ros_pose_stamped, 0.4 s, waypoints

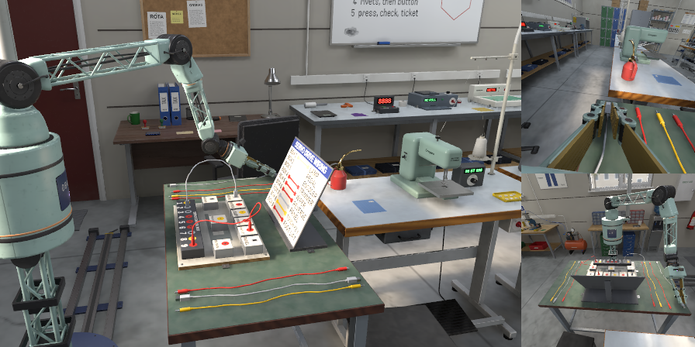R 974 530 838, 86 2 -50, 1 -100 -1, 14. Base. Camera 489 -1459 1556, 20 92 -34, 98 -21 0
pose: {position: {x: 0.9742, y: 0.5298, z: 0.8375}, orientation: {x: -0.867, y: -0.002, z: -0.499, w: 0.009}}
gripper: {position: 0.0135}
base: {forward: 0.0000, left: 0.0000, turn_left: 0.000}

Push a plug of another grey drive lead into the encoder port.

pose: {position: {x: 0.8926, y: 0.4460, z: 0.9420}, orientation: {x: -0.913, y: 0.185, z: -0.362, w: 0.048}}
gripper: {position: 0.0000}
